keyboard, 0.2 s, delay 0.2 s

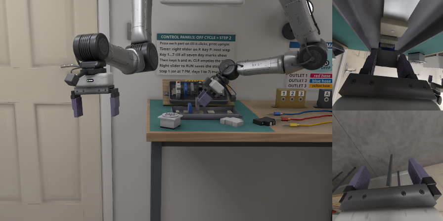R -185 237 949, 7 99 -10, -98 9 17, 94. L 157 316 1486, -64 77 -4, 3 -3 -100, 50. Base. Camera 377, 0 24 97, 100 -2 0

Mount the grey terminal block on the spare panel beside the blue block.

L> f1 x10
